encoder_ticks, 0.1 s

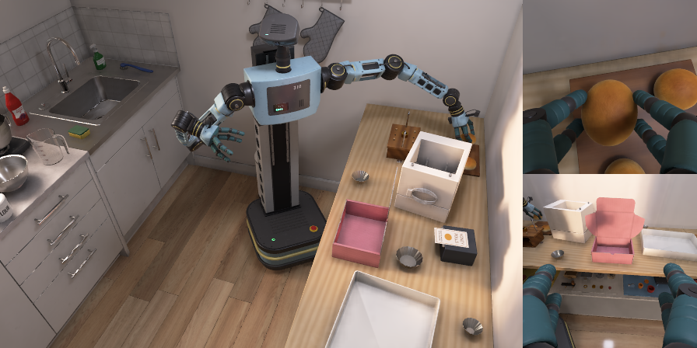R joints -12 44 54 129 -65 89 -125, 366 -305 363, 52 77 -38, 84 -55 4, 112, tips 19 -66 131, 19 66 131, -19 66 131, -19 -66 131. L joints 61 94 -94 52 116 -35 85, 337 811 88, 37 35 -86, 68 -73 0, 47, tips 19 32 131, 19 -32 130, -19 -36 131, -19 35 131. Torso joints 671. Base. Camera 1628 -497 1306, -74 17 -65, 28 96 -7
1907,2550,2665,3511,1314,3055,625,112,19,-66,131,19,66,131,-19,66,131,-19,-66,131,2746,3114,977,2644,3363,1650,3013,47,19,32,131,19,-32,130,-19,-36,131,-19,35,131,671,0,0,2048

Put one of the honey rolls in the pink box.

1907,2550,2665,3510,1314,3055,624,112,19,-66,131,19,66,131,-19,66,131,-19,-66,131,2759,3261,1088,2848,3190,1564,3178,32,19,27,130,19,-26,130,-19,-28,130,-19,28,130,671,0,0,2048
